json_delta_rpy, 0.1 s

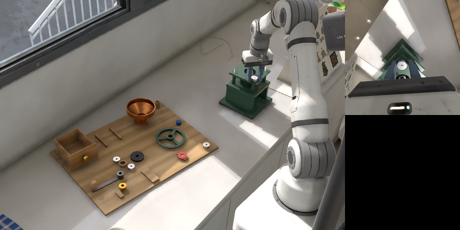R 511 -392 178, 1 -2 -100, 59 81 -1, 33. Base. Camera -281 953 1233, 52 -57 -64, -73 -69 2

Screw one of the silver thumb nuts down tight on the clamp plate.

{"arm": {"position": {"x": 0.5, "y": -0.1, "z": 0.0}, "rotation": {"roll": -0.1, "pitch": 0.1, "yaw": 12.2}}}
